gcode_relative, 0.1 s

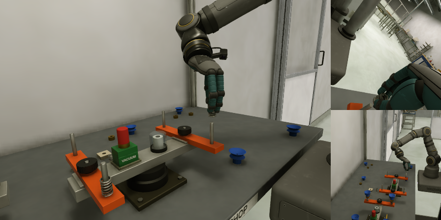R 289 198 157, -14 10 -99, -80 57 17, 8, tips 13 28 104, 18 49 105, 4 50 105. Base. Camera 58 506 247, 76 -61 -23, -63 -77 -6

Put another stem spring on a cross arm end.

G91 G1 X1.2 Y-2.2 Z-2.2 A0.0 B0.0 C0.0 S0.0
M100 (middle) -0.3 -0.9 0.1
